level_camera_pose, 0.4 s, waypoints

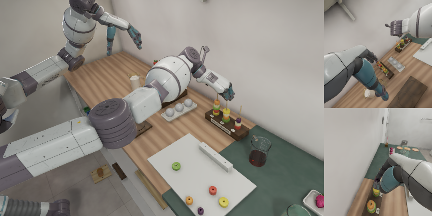R 232 572 806, 40 88 26, 55 0 -84, 3, tips 23 41 153, 24 75 155, 9 55 78. L -215 357 955, 0 100 0, -95 0 -32, 119, tips 21 14 152, 30 -130 154, 6 -130 154. Base. Camera 756, -7 60 80, 99 11 0
R558643452540588526555500416003t500500500i500500500m500500500 L446589489500600500405500468119t500500500i500500500m500500500 B500500500

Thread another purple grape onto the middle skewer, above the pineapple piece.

R558645452540588526555500416000t502525491i504475490 L447589489
